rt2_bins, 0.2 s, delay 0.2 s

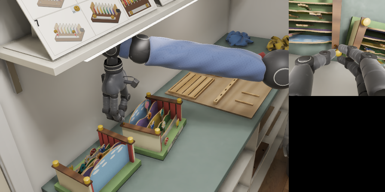R 948 -522 976, 1 -1 -100, 62 79 0, 3, tips 0 -14 177, 15 12 179, -15 11 178. Base. Camera 984 385 1595, -12 -84 -52, -98 19 -7

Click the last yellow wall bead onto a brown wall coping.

0 128 128 127 128 128 128 255 128 128 128 128 128 128 128 128 128 128 128 128
